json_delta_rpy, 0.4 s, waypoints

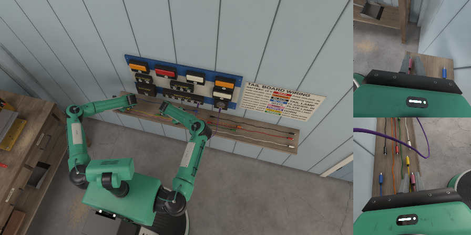R 654 -147 44, 1 -71 -71, -100 -1 0, 17. L 653 391 42, 0 71 -70, 100 0 0, 16. Base. Camera -94 -419 1713, 41 19 -89, 28 -96 -8

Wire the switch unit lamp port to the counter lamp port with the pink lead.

{"right": {"position": {"x": 0.1, "y": -2.2, "z": 0.3}, "rotation": {"roll": 0.0, "pitch": -0.1, "yaw": 0.3}}, "left": {"position": {"x": 0.1, "y": -2.6, "z": 0.3}, "rotation": {"roll": 0.0, "pitch": -0.1, "yaw": -0.2}}, "base": {"forward": 0.3, "left": -0.1, "turn_left": 0.0}}
